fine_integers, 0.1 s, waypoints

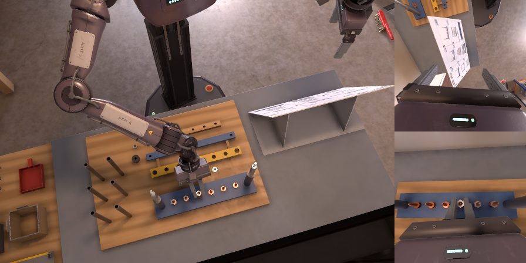R 595 -203 83, 57 -7 -82, -13 -99 0, 16. L 464 299 475, 0 0 -100, -86 50 0, 110. Base. Camera 831 -284 1216, -36 15 -92, 45 89 -3
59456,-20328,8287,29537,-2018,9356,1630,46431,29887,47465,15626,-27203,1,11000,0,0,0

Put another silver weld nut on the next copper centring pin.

59366,-20507,7087,29522,-1952,9258,27,46456,29854,47473,15627,-27203,-3,11000,-38,26,1
